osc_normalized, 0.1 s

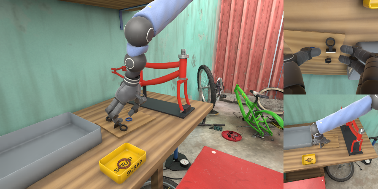R 893 114 861, 33 -17 -93, 42 91 -1, 48, tips 0 -37 165, 15 33 160, -15 32 160. Base. Camera 586 673 1169, 35 -88 -32, -93 -35 -4

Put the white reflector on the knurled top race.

[0.004, 0.002, -0.024, 0.000, 0.000, 0.000, 0.39, 0.000, -0.029, 0.003, 0.000, 0.017, 0.006, 0.000, 0.020, 0.008, 0.000, 0.000, 0.000]
